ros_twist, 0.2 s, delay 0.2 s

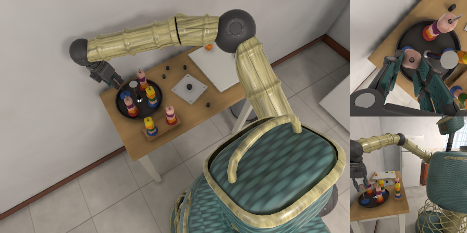R 644 345 154, 16 -15 -98, -68 -74 0, 30. Base. Camera 50 148 905, 44 -3 -90, -19 -98 -6

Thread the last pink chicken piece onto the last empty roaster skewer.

twist: {linear: {x: -0.001, y: 0.001, z: -0.171}, angular: {x: 0.00, y: 0.00, z: 0.00}}
gripper: {position: 0.028}
cmd_vel: {linear: {x: 0.000, y: 0.000}, angular: {z: 0.00}}
